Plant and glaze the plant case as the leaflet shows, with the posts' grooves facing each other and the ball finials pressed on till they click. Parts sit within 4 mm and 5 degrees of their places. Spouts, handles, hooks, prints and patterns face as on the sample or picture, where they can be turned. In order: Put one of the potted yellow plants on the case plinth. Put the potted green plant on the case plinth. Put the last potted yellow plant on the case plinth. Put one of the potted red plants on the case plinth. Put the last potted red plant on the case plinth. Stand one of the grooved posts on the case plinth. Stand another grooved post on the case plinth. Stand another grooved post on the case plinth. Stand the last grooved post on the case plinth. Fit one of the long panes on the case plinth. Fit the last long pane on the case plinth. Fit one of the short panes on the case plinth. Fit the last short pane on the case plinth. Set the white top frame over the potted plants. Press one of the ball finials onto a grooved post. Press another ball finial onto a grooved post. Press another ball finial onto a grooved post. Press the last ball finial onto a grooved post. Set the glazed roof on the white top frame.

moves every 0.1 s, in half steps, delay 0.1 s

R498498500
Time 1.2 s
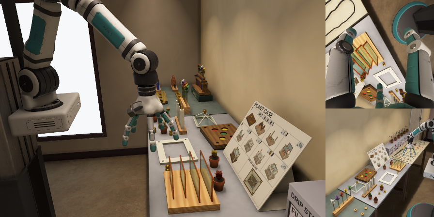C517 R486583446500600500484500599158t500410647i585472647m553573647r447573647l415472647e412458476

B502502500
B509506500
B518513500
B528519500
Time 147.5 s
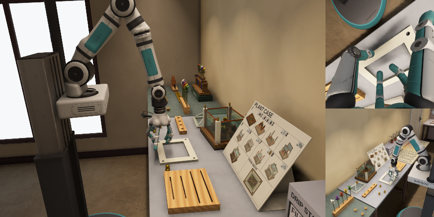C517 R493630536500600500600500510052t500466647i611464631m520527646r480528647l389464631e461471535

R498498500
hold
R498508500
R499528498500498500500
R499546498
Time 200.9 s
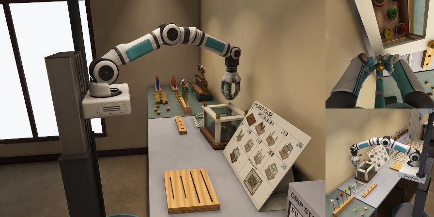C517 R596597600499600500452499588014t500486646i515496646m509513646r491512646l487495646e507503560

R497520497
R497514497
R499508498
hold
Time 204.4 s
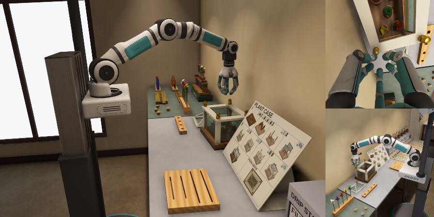C517 R592587604500600500451500587032t500476646i523493647m514520647r486520647l477493647e504498561

R434532565500498500500
R439556560500498498500
R442570556500498500500
R442572556500496500500
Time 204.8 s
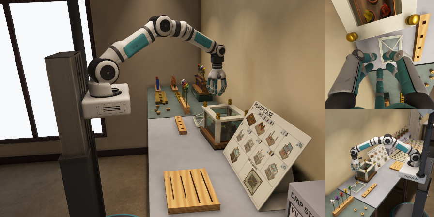C517 R578596618500600500450500587033t500475646i524492647m514520647r486520647l477493647e498493567

R444574555
R448570549
R458558538
R471538528502498499500
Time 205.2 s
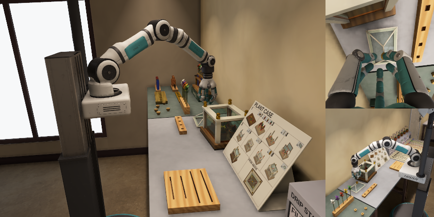C517 R567611630500600499449501586033t500475646i524492647m514520647r486520647l477493647e496498575

R483518512
R493504503
R499498498500500500500
hold
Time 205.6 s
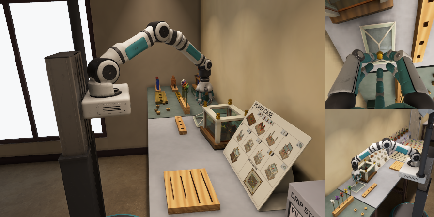C517 R564615633501600500448500585034t500475646i524492647m514520647r486520647l477493647e495500578

R499502498
R499524496
R499546496
R499550498
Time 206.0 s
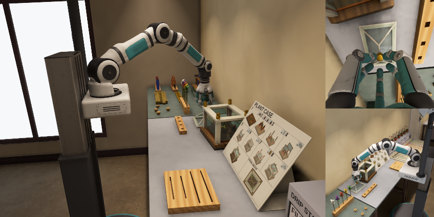C517 R564618633500600500448500585033t500475646i524492647m514520647r486520647l477493647e496501578

R499538498t500501500i498501500m499498500r501498500l502500500
R497520497t500504500i495502500m497496500r503495500l505501500
Ri495502500m497496500
R499498498t500504500i494502500m497496500r504495499l505502500
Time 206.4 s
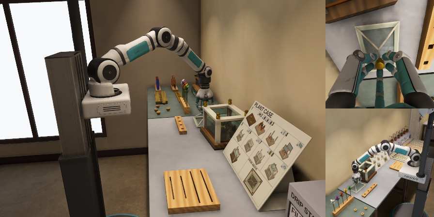C517 R564626633500600500448500585028t500478646i521493647m513518647r487518647l479493647e497507580

Rt500504501i494502500m497495500r504495500l505502500
Rt500504501i494502500m497495500r503495500l505502500
Rt500505500i499500499m500499500r500499500l505502500
Rt500505497i491503495m495493496r505493495l508503496
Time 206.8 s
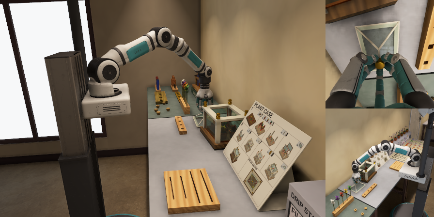C517 R564626633500600500448500585021t500481647i518494648m511515648r490515648l483494647e497507580

Rt500515490i477507485m487482486r514481485l521507486
Rt500519488i472509481m483477481r517476481l526508481
R499492498t500518489r516477482
R499468496
